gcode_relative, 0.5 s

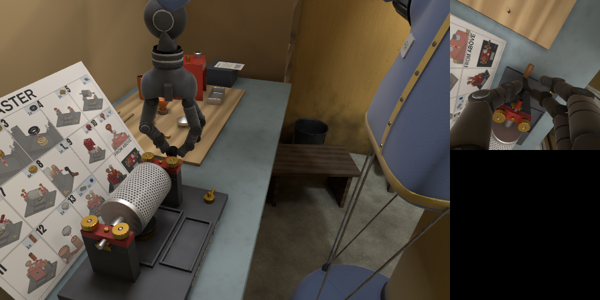R 631 110 921, 1 4 -100, -96 -29 -2, 23, tips 0 -17 177, 15 36 178, -15 21 181. Camera 420 673 1293, 13 -83 -55, -98 -18 3

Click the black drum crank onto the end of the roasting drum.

G91 G1 X-0.3 Y9.9 Z1.8 A0.9 B2.4 C1.0 S8.1
